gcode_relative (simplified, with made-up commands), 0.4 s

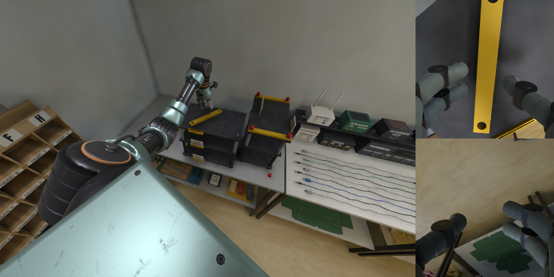R 228 -302 951, 9 -15 -98, 21 97 -12, 36, tips 0 -27 145, 12 26 147, -12 26 147. L 592 462 1177, 12 0 -99, -25 -97 -3, 34, tips 0 26 145, 12 -25 147, -12 -25 147. Base. Head 40 50. Camera 114 49 1681, 49 41 -77, 64 -77 0

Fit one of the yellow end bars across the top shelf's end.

T1 G91 G1 X-0.6 Y0.5 Z0.3 A0.0 B0.0 C0.0 S36.3
T2 G91 G1 X-0.9 Y1.0 Z-0.6 A-0.1 B0.1 C0.0 S33.7
